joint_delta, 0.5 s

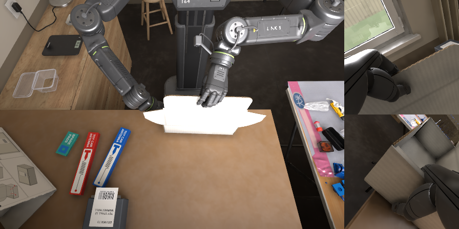R joints 76 43 -108 83 124 -43 -74, 496 -146 847, 0 0 -100, -3 100 0, 6, tips 12 31 103, 18 48 104, 4 49 104, -10 50 102, -23 47 92. L joints 83 28 -83 107 36 -67 89, 574 -25 1094, 24 -34 -91, -96 3 -27, 0, tips 13 -35 104, 16 -44 105, 1 -44 105, -11 -43 103, -24 -44 92. Torso joints 770. Base. Camera 857 -87 1560, -45 -4 -89, -2 100 -3

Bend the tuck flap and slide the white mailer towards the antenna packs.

R488492503482507495488495t501510497i500495498m500499500r500500500l500500499 L429520442588140482616500t506466478i500518491m503509495r501506497l502504499 B500500500
